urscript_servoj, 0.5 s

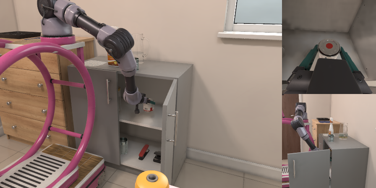R joints 99 107 29 91 -73 -38 -14, 586 -480 580, 88 -6 -46, -7 -100 0, 70. Camera -766 -1034 1172, 86 39 -34, 41 -91 0
servoj([1.7337, 1.8735, 0.5111, 1.5810, -1.2707, -0.6694, -0.2511])
rq_move(31)

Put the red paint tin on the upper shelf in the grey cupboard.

servoj([1.4769, 1.9897, 0.5659, 1.2584, -1.3850, -0.6520, -0.0184])
rq_move(64)
